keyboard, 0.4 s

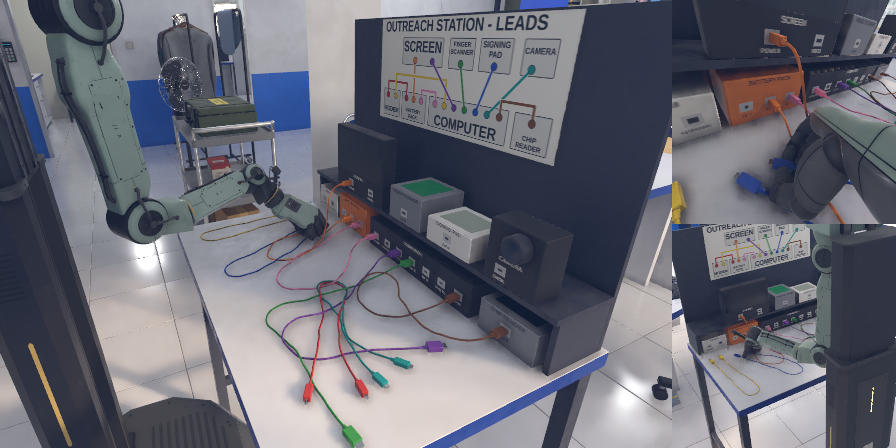R -81 569 1181, 20 89 41, 90 0 -44, 3, tips 23 40 128, 24 72 131, 8 53 89, -13 48 80. Camera 566, -1 42 91, 100 1 0

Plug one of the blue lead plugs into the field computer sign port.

> a2 r14 s4 x3 thumb 2 11 -6 index 3 -12 -6 middle 0 0 -3 ring 0 0 -3
